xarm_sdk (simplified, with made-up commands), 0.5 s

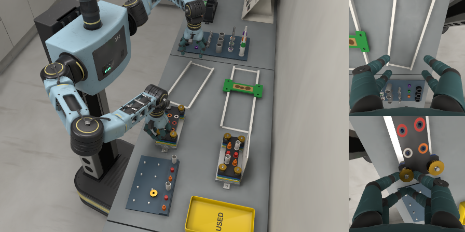R 362 -87 80, 0 0 -100, 100 0 0, 19, tips 17 -18 130, 19 17 131, -19 5 126, -19 -5 126. L 295 355 171, 0 0 -100, -96 -27 0, 67, tips 19 41 131, 19 -41 131, -19 -41 131, -19 41 131. Base. Camera 798 -768 1115, -31 58 -75, 88 47 1
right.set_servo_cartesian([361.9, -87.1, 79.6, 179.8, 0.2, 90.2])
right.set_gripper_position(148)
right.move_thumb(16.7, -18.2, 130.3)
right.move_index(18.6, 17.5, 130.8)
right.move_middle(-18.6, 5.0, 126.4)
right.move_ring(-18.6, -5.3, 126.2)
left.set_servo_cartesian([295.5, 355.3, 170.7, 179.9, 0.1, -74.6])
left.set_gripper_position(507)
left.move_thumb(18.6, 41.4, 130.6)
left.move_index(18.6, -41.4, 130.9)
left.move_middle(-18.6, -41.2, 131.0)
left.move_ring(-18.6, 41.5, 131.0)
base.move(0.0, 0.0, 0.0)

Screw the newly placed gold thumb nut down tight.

right.set_servo_cartesian([362.7, -87.4, 84.8, 179.9, 0.2, 89.0])
right.set_gripper_position(221)
right.move_thumb(16.6, -22.4, 130.5)
right.move_index(18.6, 22.1, 131.0)
right.move_middle(-18.6, 12.3, 127.3)
right.move_ring(-18.6, -12.6, 127.2)
left.set_servo_cartesian([295.4, 355.5, 170.6, 179.8, 0.1, -74.6])
left.set_gripper_position(514)
left.move_thumb(18.6, 41.5, 130.5)
left.move_index(18.6, -42.7, 130.9)
left.move_ring(-18.6, 42.1, 130.9)
base.move(0.0, -0.1, 0.0)
